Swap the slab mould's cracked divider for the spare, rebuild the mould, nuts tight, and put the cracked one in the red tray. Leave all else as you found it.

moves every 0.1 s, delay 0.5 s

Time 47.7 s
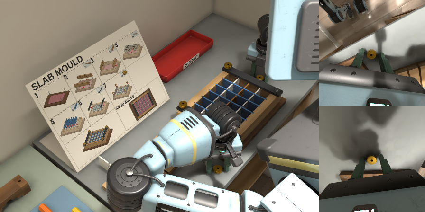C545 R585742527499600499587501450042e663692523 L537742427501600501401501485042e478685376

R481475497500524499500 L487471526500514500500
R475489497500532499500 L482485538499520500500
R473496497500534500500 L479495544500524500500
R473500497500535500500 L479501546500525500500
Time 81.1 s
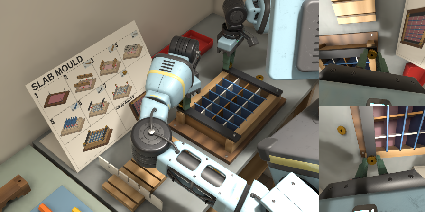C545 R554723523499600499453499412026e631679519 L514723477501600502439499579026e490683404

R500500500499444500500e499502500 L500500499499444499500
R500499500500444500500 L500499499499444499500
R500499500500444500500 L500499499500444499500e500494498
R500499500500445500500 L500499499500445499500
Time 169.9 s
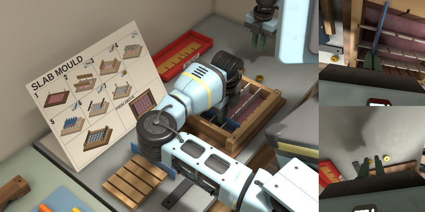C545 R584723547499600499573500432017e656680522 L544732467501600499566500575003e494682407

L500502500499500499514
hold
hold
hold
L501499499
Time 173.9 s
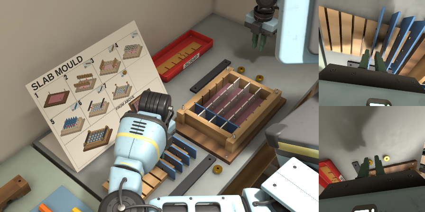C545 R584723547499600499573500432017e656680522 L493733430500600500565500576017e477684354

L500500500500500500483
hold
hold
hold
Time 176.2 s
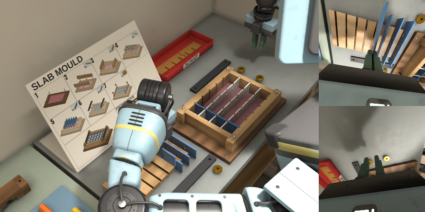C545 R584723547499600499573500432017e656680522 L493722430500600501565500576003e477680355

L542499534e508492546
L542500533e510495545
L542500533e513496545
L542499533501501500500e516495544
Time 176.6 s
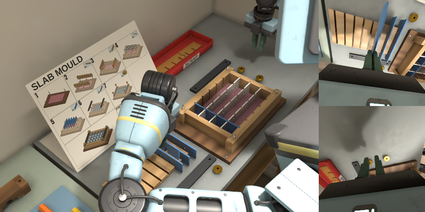C545 R584723547499600499573500432017e656680522 L497716433500600501565499576003e477678360

L542499534e520494545
L542501533
L542500533
L540500533
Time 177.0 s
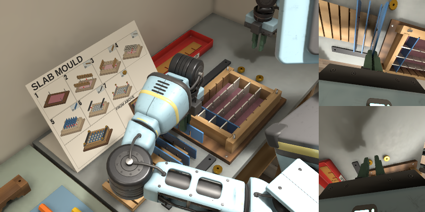C545 R584723547499600499573500432017e656680522 L515716447500600500565500576003e480675379

L537503530
L526509520
L513514510
L504511503
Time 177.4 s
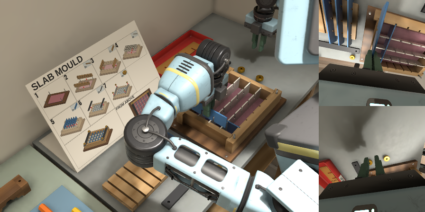C545 R584723547499600499573500432017e656680522 L534716461500600500566500575003e489673399

hold
hold
hold
hold
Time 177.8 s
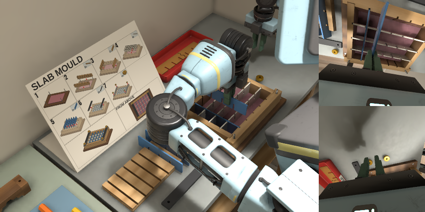C545 R584723547499600499573500432017e656680522 L548717473500600500566500575003e500673414

hold
hold
L500504500
L500507500
L500508500
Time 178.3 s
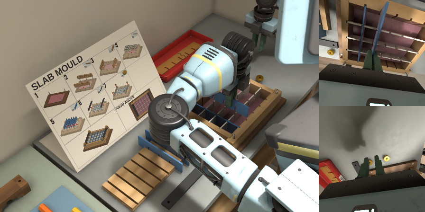C545 R584723547499600499573500432017e656680522 L550720474500600501566499575003e501675415

L500506500
L500506500
L500505500
L500503500
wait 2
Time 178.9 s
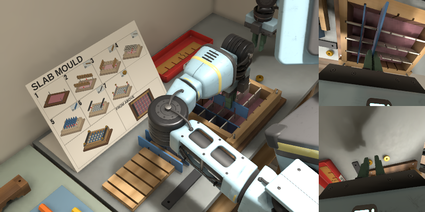C545 R584723547499600499573500432017e656680522 L550722474500600501566499575003e500676415

L500508500499500500500
L500516500499500499500
L501520500
L500519500499500499500
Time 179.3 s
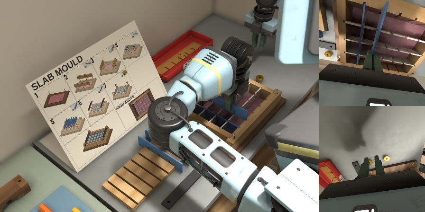C545 R584723547499600499573500432017e656680522 L550724474500600501566499575003e500677415

L500515499
L500509500
L500505500
hold
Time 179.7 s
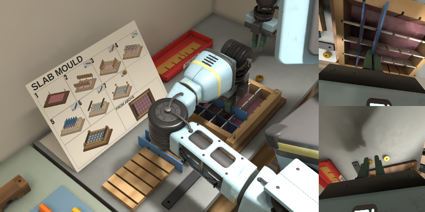C545 R584723547499600499573500432017e656680522 L550727474500600500566500575003e500679415

hold
L501502500499500499514
hold
hold
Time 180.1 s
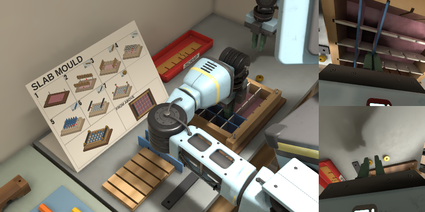C545 R584723547499600499573500432017e656680522 L550734474501600499566500575003e500682415

hold
L500499499
L500495499
L499490500
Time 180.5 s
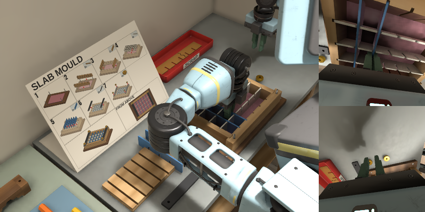C545 R584723547499600499573500432017e656680522 L550734474501600500566500575007e500683415

L499482501
L499475500e501484500
L495469496e498481496
L488468491e493482490
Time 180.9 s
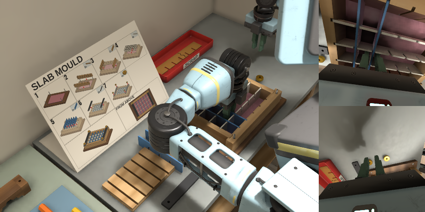C545 R584723547499600499573500432017e656680522 L550735474501600499566500575017e500683415

L476478482e483488478
L465492473
L460500470500500500500
L459502469
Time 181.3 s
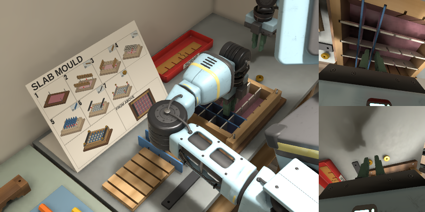C545 R584723547499600499573500432017e656680522 L550727474501600499566500575017e500679415

L460500470
L460500470500500501500
L460500470
L460500470
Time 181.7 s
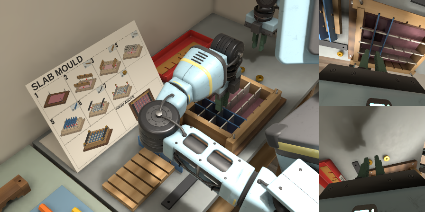C545 R584722547499600499573500432017e656680522 L540718467501600500566499575017e493674406

L460500470e489500457
L461502470500499500500
L467512475
L476522481500500501500
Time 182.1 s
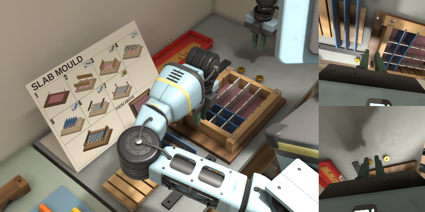C545 R584723547499600499573500432017e656680522 L522718454501600500566499575017e483676388

L487524490
L496520497
L500512500500500500500
hold
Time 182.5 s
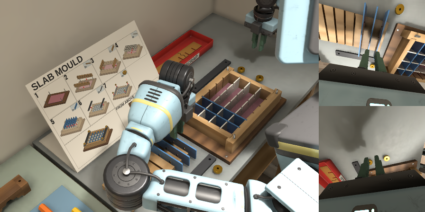C545 R584723547499600499573500432017e656680522 L507718443500600500566499575017e478677369

hold
hold
hold
hold
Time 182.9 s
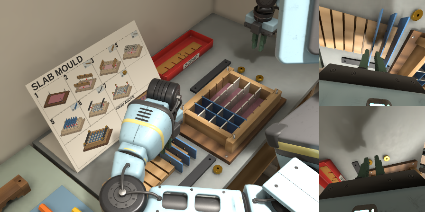C545 R584723547499600499573500432017e656680522 L498727436500600501565500576017e477682362

hold
L500509500
L500517500
L500521500
L500518500
L500511500
hold
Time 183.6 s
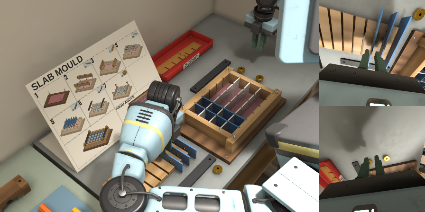C545 R584723547499600499573500432017e656680522 L498729436500600501565500576017e477682362

hold
L500500500
L500500500500500500483
hold
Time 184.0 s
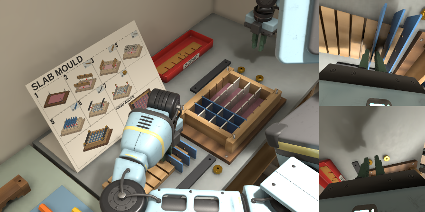C545 R584723547499600499573500432017e656680522 L498737436500600501565500576017e477686361

hold
hold
hold
L500497500
L500493500
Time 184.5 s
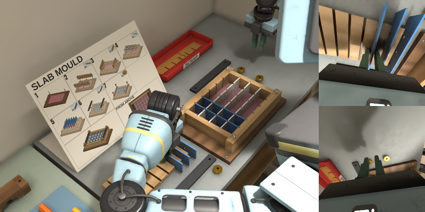C545 R584723547499600499573500432017e656680522 L498738436500600501565500576010e477686361

L500485500
L500479500
L500474500e500487502
L500473500e500486501
L500478500e501488503
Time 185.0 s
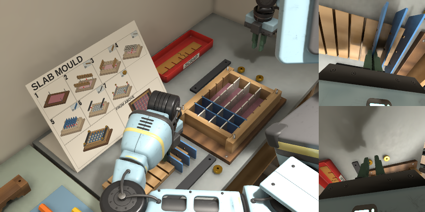C545 R584723547499600499573500432017e656680522 L498738436500600501565500576003e477686361

L500484500
L500492500
hold
hold
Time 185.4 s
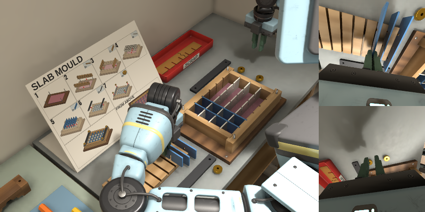C545 R584723547499600499573500432017e656680522 L498729436500600501565499576003e477682362

hold
L503490503
L509482507
L521484518
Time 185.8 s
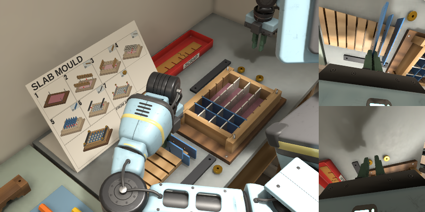C545 R584723547499600499573500432017e656680522 L498722436500600501565500576003e477679362

L534492528
L541497533
L542499534e513493547
L543500534e516491546
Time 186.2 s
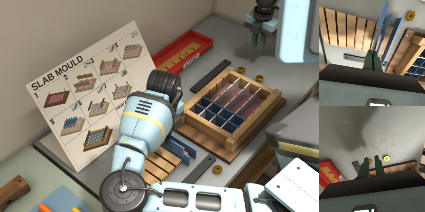C545 R584723547499600499573500432017e656680522 L499719437500600501565499576003e477678363

L543499534
L543499534
L542500535
L542500535
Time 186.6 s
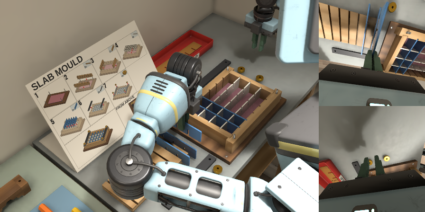C545 R584723547499600499573500432017e656680522 L514715448500600500565500576003e480676377

L543500534
L541501533501501500500
L538503530
L526509521
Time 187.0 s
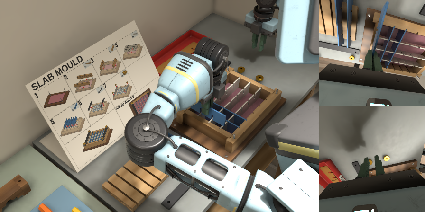C545 R584723547499600499573500432017e656680522 L530715461500600500565500576003e488673397

L514514511
L504510504
hold
hold
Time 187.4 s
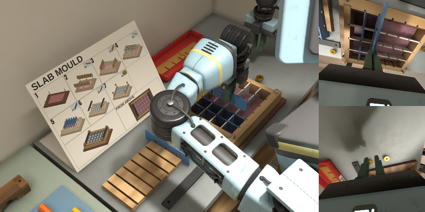C545 R584723547499600499573500432017e656680522 L551716477500600500566500575003e502672415

hold
L500501500
hold
hold
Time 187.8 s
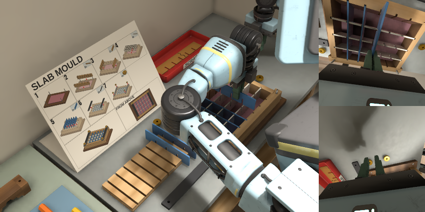C545 R584723547499600499573500432017e656680522 L557720482500600501566499575003e508674422

hold
L500504499499500500500
L500508499498500499500
L500509500
L500507500
L501506500
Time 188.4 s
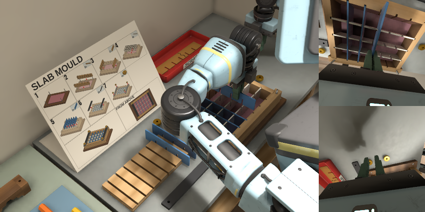C545 R584723547499600499573500432017e656680522 L557720482500600501566499575003e508674422

L500505500
L500503500
hold
L500500500
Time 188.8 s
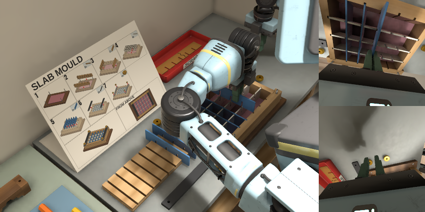C545 R584723547499600499573500432017e656680522 L557723482501600499566500575003e508676422

hold
L500501500
L500508500
L500515500501500501500
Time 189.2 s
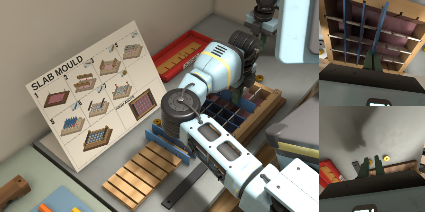C545 R584723547499600499573500432017e656680522 L557725482501600499566500575003e508677422

L500519500
L500519500e500506501
L500515500
L500509500501500501500
L500505500
hold
